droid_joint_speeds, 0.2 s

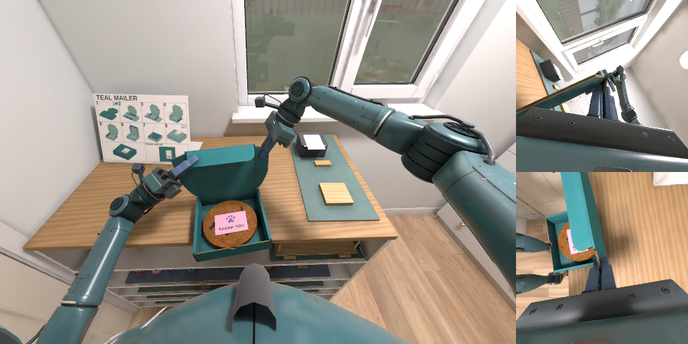R joints 84 18 -82 59 108 -77 -62, 573 -21 1066, -8 50 -86, 99 17 0, 2. L joints 7 22 -2 95 128 -50 -35, 517 171 1087, 54 -77 33, -61 -10 79, 2. Torso joints 487. Base. Camera 111 -2 1420, 73 -1 -68, -1 -100 0

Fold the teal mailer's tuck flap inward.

[0.00, 0.00, 0.00, 0.00, 0.00, 0.00, 0.00, 1.00, 0.06, -0.06, 0.01, -0.14, 0.11, -0.14, -0.31, 1.00, -0.002, 0.000, 0.000, 0.00]
